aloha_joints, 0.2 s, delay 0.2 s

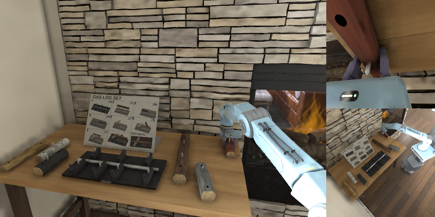R joints 47 73 -15 38 -9 83 -14, 504 -560 17, 0 0 -100, 92 39 0, 43. Torso joints 489. Base. Camera 189 520 615, 52 -78 -33, -84 -55 -2
[0.826, 1.270, -0.260, 0.671, -0.148, 1.451, -0.242, 0.60, 0.489, 0.000, 0.000, 0.000]

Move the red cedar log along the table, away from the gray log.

[0.820, 1.276, -0.261, 0.660, -0.150, 1.457, -0.237, 0.79, 0.488, 0.000, 0.000, 0.000]
